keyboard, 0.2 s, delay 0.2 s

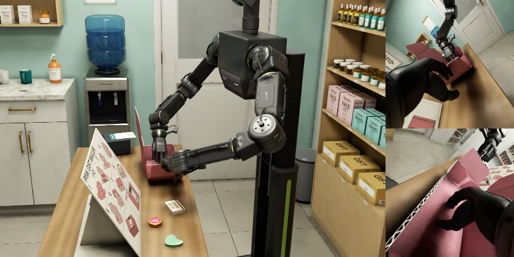R -126 753 1728, -8 100 -2, 18 -1 -98, 37, tips 13 14 105, 20 64 105, 5 64 105, -8 33 56, -18 33 50. L -64 684 1479, -12 91 39, 28 40 -87, 35, tips 13 -18 104, 20 -66 105, 5 -65 105, -9 -33 55, -18 -33 50. Base. Camera 768, 0 32 95, 100 -1 0

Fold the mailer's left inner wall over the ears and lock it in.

R> x15 L> a9 r2 w28 i4 e1 j1
